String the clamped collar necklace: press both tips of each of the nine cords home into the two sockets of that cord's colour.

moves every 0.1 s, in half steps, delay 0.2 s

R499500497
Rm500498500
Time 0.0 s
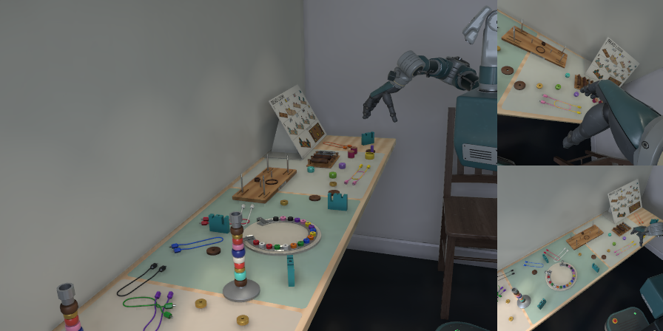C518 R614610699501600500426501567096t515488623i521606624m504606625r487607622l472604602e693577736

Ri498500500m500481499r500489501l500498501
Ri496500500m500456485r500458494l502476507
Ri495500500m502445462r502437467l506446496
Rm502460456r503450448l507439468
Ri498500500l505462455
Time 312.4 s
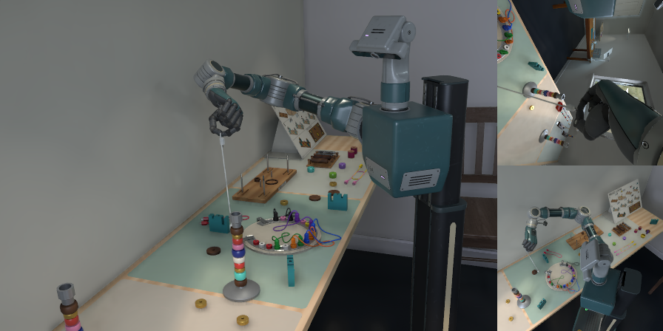C518 R476586573466567434589500455000t518539607i519551609m507545563r490544556l478542550e520574672

hold
hold
hold
hold
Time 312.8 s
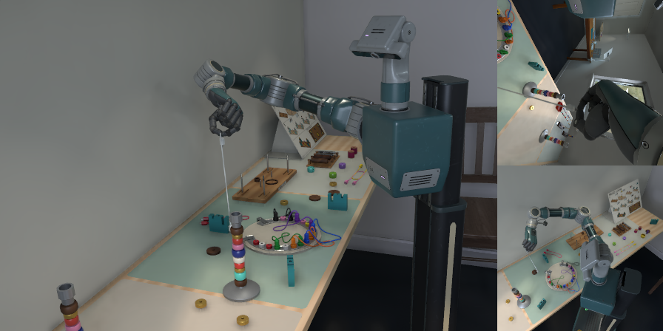C518 R476586573466567434589500455000t518539607i519551609m507545563r490544556l478542550e520574672

hold
hold
hold
hold
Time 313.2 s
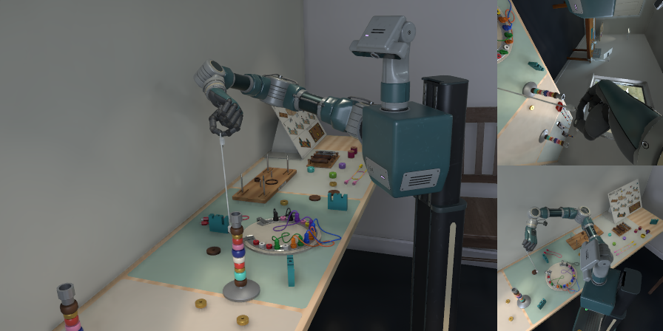C518 R476586573466567434589500455000t518539607i519551609m507545563r490544556l478542550e520574672

hold
hold
hold
hold
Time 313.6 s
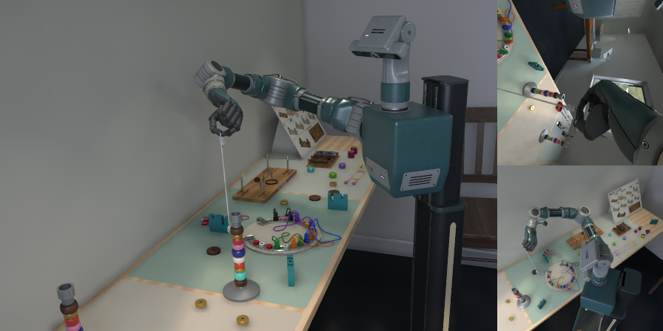C518 R476586573466567434589500455000t518539607i519551609m507545563r490544556l478542550e520574672

hold
hold
hold
R504510498
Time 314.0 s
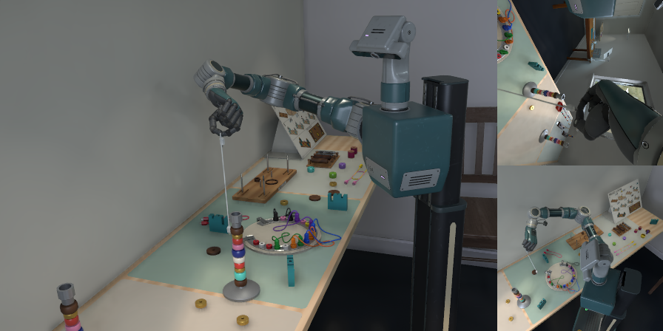C518 R476586573466567434589500455000t518539607i519551609m507545563r490544556l478542550e520574672

R503522495
R504540493
R505550491
R509560484e500518504
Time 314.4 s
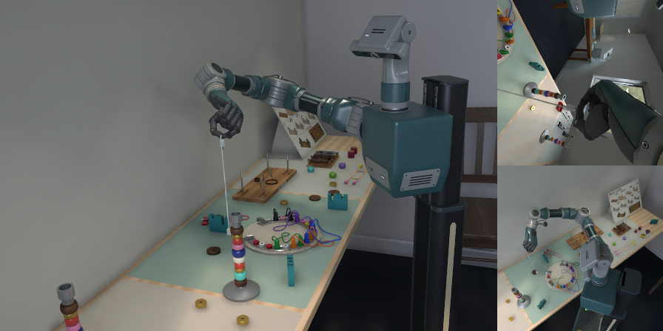C518 R477588573467567434589500455000t518539607i519551609m507545563r490544556l478542550e520575672

R512560475
R517554461
R520542452
R525526440
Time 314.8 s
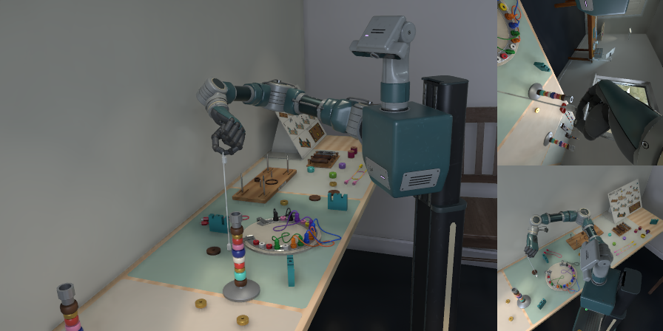C518 R478599570466567434589500455000t518539607i519551609m507545563r490544556l478542550e519579673

R527514432e479494472
R530508427e475488463
R531504425e474490460
R531502425e474492457
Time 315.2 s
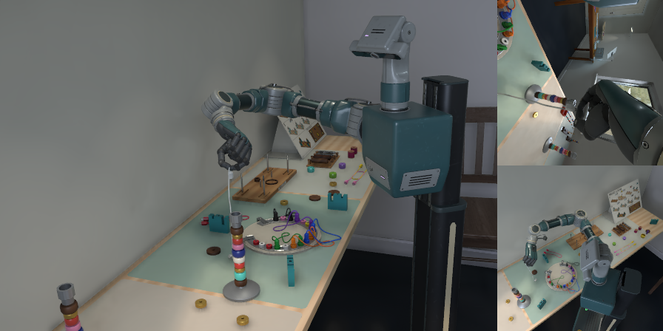C518 R482606559466567434589500455000t518539607i519551609m507545563r490544556l478542550e515580668

R531504425e474490456
R529512429e475494454
R527522435e478500458
R525536448e481508464
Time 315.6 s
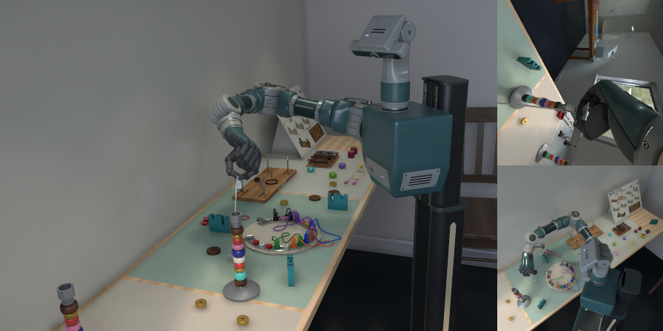C518 R488607544466567434589500455000t518539607i519551609m507545563r490544556l478542550e510577659

R527550460e485516473
R530564480e492526493
R536574502e500532509
R540580527e510534531
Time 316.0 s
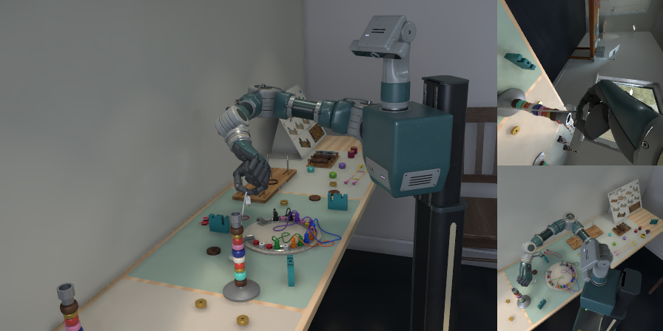C518 R493614533466567434589500455000t518539607i519551609m507545563r490544556l478542550e506578651

R549584544e519536548
R556582559e528538560
R560580568e537538565
R559574575e544534569
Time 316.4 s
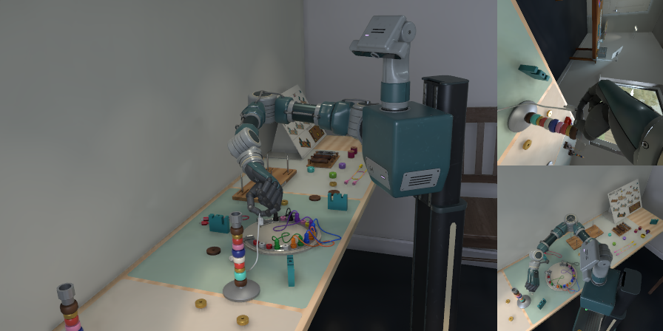C518 R501631537466567434589500455000t518539607i519551609m507545563r490544556l478542550e508584657

R553570576e550532570
R544560576t502514491i503486489
R537558574t502513492i503487490
R524542567t502514491i503486489
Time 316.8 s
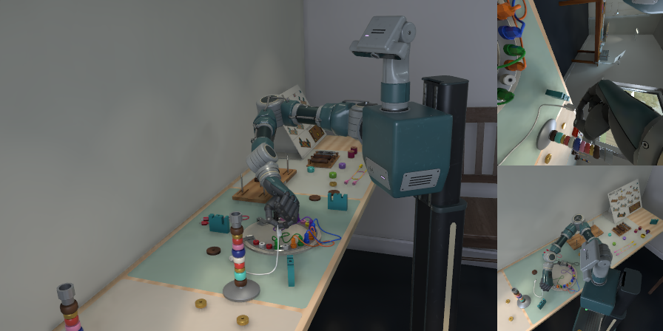C518 R513646552466566433589500455000t518539607i519551609m507545563r490544556l478542550e516591671

R514532556t502513492i503487490
R506520542t502514491i503486489
R502512529t502513492i503487490
R500506516502500501500
